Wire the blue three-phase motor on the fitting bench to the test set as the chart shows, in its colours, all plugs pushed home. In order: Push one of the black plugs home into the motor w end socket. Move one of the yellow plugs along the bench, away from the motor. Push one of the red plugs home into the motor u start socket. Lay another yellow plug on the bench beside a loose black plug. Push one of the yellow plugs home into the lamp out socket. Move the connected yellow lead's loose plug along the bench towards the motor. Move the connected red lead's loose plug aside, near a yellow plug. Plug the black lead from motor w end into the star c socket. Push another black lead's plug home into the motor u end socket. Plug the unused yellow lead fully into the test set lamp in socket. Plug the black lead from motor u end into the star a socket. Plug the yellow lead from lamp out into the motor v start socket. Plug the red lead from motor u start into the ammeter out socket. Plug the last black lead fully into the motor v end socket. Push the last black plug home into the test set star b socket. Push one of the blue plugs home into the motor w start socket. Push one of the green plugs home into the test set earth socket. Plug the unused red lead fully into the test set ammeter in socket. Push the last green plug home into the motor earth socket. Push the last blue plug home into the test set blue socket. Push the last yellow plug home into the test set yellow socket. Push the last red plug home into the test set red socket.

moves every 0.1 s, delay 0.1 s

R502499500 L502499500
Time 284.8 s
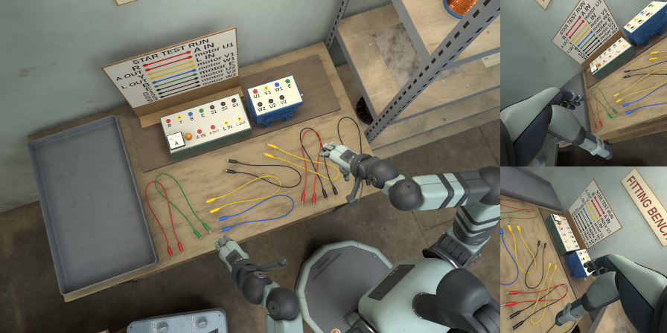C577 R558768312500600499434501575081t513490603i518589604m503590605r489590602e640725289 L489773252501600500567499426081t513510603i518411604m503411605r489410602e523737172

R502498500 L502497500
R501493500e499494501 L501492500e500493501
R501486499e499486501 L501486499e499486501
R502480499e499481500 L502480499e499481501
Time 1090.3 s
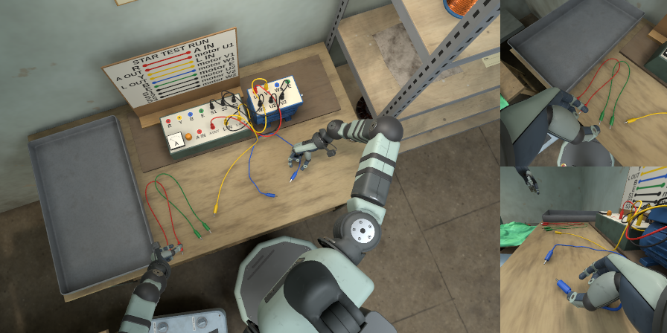C577 R543855333481571432404500527017t513519604i513560605m505536562r492534556e594760334 L440814257556565551576435500017t513481604i513440605m505463562r492466556e432718182

hold
hold
hold
R500500495500506500500t500503500i500497500
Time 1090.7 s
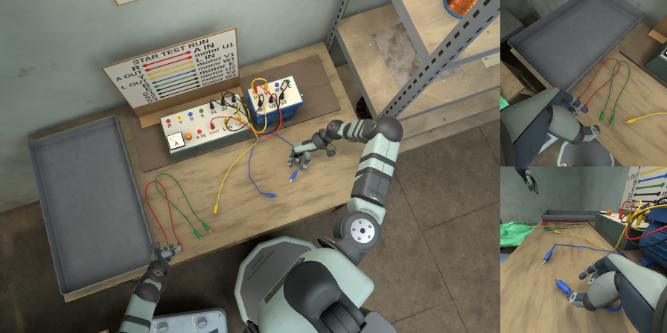C577 R543855333481571432404500527017t513519604i513560605m505536562r492534556e594761334 L440814257556565551576435500017t513481604i513440605m505463562r492466556e432718182

R500502490500512500500t500505499i500495499r500500499e516499494
R499503488500515500500t500501500i500499500r500500499e519501492
R499504488500516500500t500501500i500498500
R499505490500515500500t500508498i501492498m500500498r500500499
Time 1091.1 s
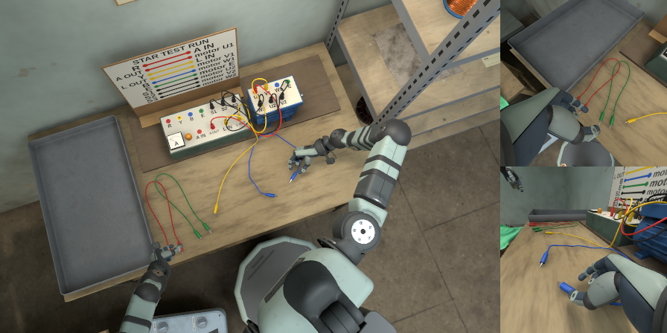C577 R542856330469571436410500544012t513522604i513557605m505536562r492534555e599761331 L440814257556565551576435500017t513481604i513440605m505463562r492466556e432718182

R499507492500512500500t500499500i500499500m500501500r500500501
R499508495500507500500t500498501m500500501r500500501
R499508497m500500501
R499505498
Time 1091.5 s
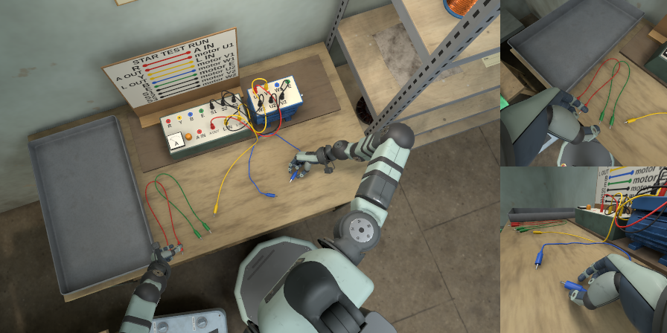C577 R541860327460570441417500556011t513522604i513556605m505537562r492534555e602763330 L440814257556565551576435500017t513481604i513440605m505463562r492466556e432718182

Ri500501500
Rt498500500
hold
Rt498501500i499502501
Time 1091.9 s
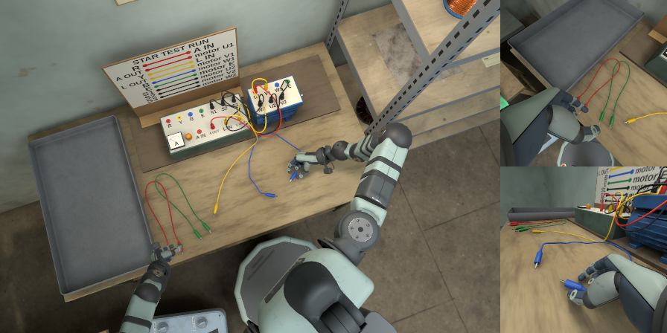C577 R541860327460570441417500556012t514522605i513556605m505537562r492534556e601764330 L440814257556565551576435500017t513481604i513440605m505463562r492466556e432718182

Rt498504500i499498501
Rt498505500i499497500
Rt499505500i500495500
Rt499505500i501494500
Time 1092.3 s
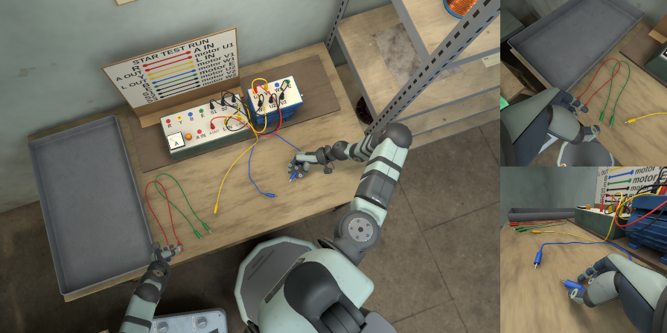C577 R541860327460570442418500557009t514524605i513555606m505536562r492534556e601764330 L440814257556565551576435500017t513481604i513440605m505463562r492466556e432718182

Rt499506500
Rt498506500i500493500
Rt498506499i500493499
Rt499508497i501490497
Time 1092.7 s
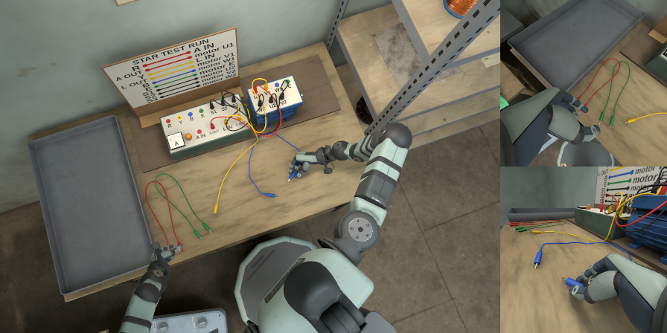C577 R541860327460570442417500556003t514528606i513551607m505536562r492534556e601764330 L440814257556565551576435500017t513481604i513440605m505463562r492466556e432718182

Rt500517494i503482493m500500498r500500498
Rt501524490i504476489m500500497
Rr500500497
Rm500500497
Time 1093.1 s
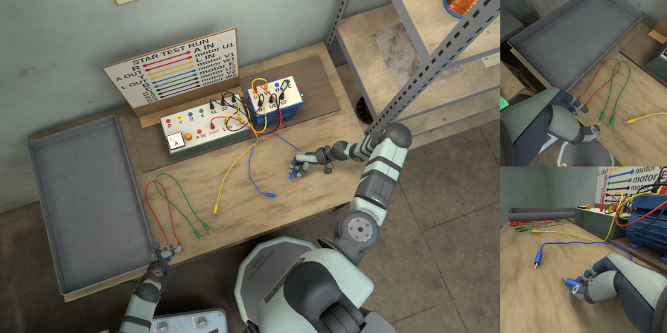C577 R541860327460570441417500556001t515530605i514549606m505537560r492534554e601764330 L440815257556565551576435500017t513481604i513440605m505463562r492466556e432718182

Rr500500498
Rm500500497r500500498
R501501498
Rm500500497r500500498
hold
R501493498501499500500m500500498r500501498
R502483499503499499500e523488489
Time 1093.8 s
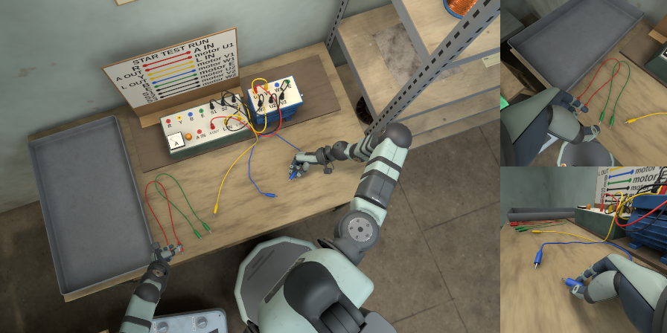C577 R541860327460570441418500557000t515530605i514549606m505537555r492534550e601764330 L440814257556565551576435500017t513481604i513440605m505463562r492466556e432718182

R503479502505499499500t501520493i503480492m500501498r500501498e544493473
R502482500505498500500t501514496i501486495e550512459
R498484495503497501500t501512497i502487496e537519465
R496485493502496501500r500501499e519513479
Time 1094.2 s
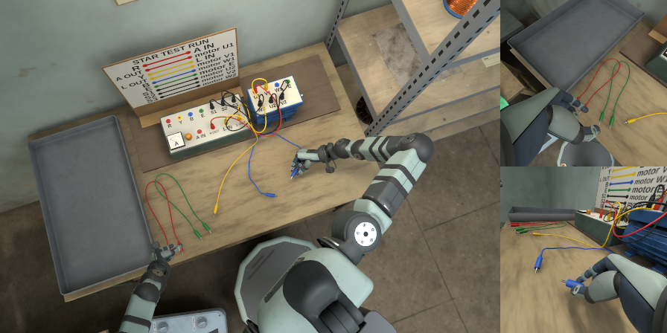C577 R542853328461574445417497556001t512530605i513549606m505537553r492535548e617763319 L440814257556565551576435500017t513481604i513440605m505463562r492466556e432718182

R499486497503497499500
R500486499504497499500
R500487499504497500500
R501486499504497500500
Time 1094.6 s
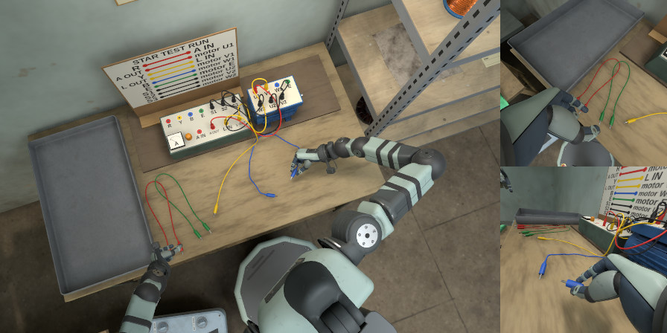C577 R541847327464577447414495551001t512529605i513549606m505538553r492536547e624766311 L440815257556565551576435500017t513481604i513440605m505463562r492466556e432718182

R500476499507496500500
R499461500513493501500
R499452502516491500500t501513495i502486495
R499450505516491499500t502515495i503484494
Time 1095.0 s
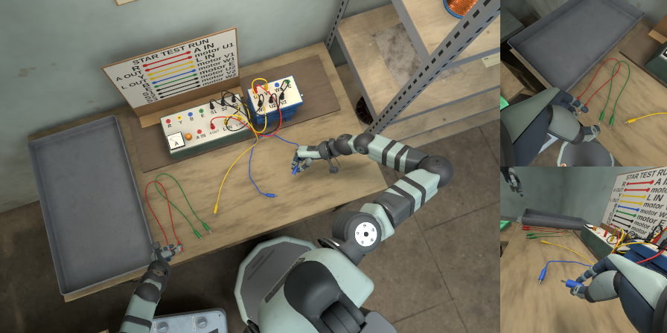C577 R541837328467582454411488544001t512529605i513549606m505538553r492536547e629766305 L440814257556565551576435500017t513481604i513440605m505463562r492466556e432718182

R497451509516491500500t502517494i503482493
R496452514516491500500t502519493i503480492
R495454519516491500500t502521492i504479491
R494456522516491500500t502515495i502485494
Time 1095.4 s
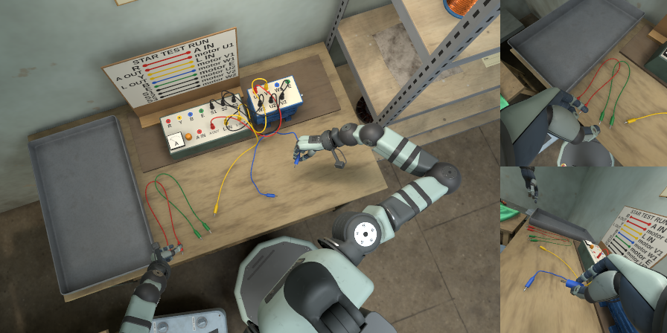C577 R540816333472592472406480528001t512530605i514549606m505538553r492536547e631764302 L440814257556565551576435500017t513481604i513440605m505463562r492466556e432718182

R493459526516491500500t503512496i498488495
R493462529516491500500t505512496
R492466532516491500500
R491469535516491500500
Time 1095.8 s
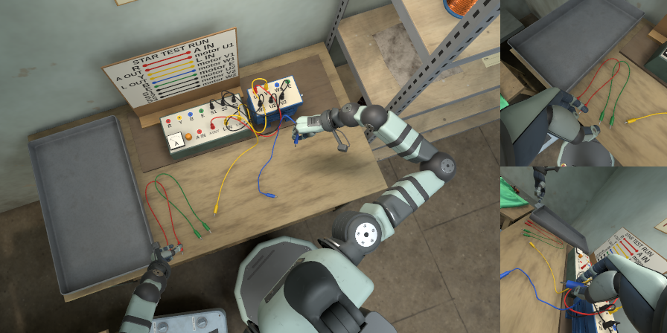C577 R537798345475596492403476509001t511530605i513549606m505538553r492536547e626761309 L440814257556565551576435500017t513481604i513440605m505463562r492466556e432718182

R491473537516491500500
R490476539516491500500
R490480541516491500500t502513496
R490484543516491500500t502515495i503485495
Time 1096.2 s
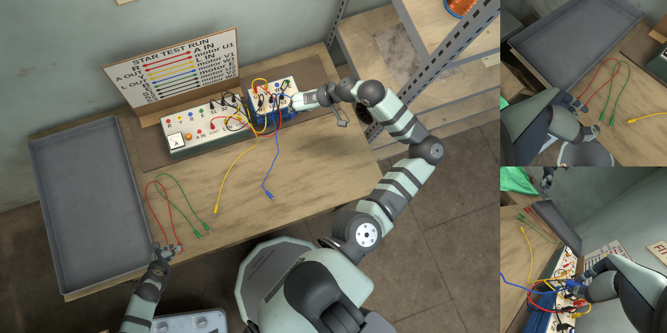C577 R533786363475596511404476489001t513530605i513549606m505538553r492536547e617755320 L440814257556565551576435500017t513481604i513440605m505463562r492466556e432718182

R490491544517492500500t502517494i503483494
R489497545517492500500t502519493i503481492
R490507543517491500500t503521492i503479491
R491519539517491500500t504523491i502477490
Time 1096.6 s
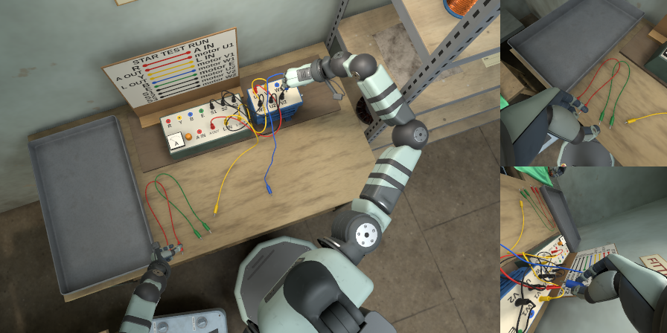C577 R528782384472591530406481471000t512530605i516549607m505538553r492536547e604750329 L440814257556565551576435500017t513481604i513440605m505463562r492466556e432718182

R493531531517492500500t507522491i499478489
R495540520516492500500t509521491
R498543510515492500500t506522491
R500541503515492500500
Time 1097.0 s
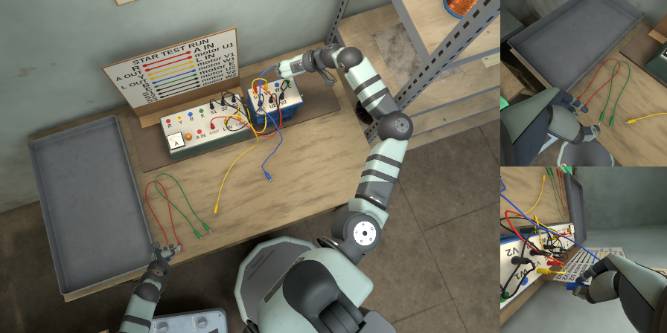C577 R524795398467582547412490454000t509531605i514548606m505538553r492536547e597751333 L440815257556565551576435500017t513481604i513440605m505463562r492466556e432718182

R501535499512494500500
R501526497508496500500
R500515497504498500500t506516495i502483494
R500506498t506511497i501488496
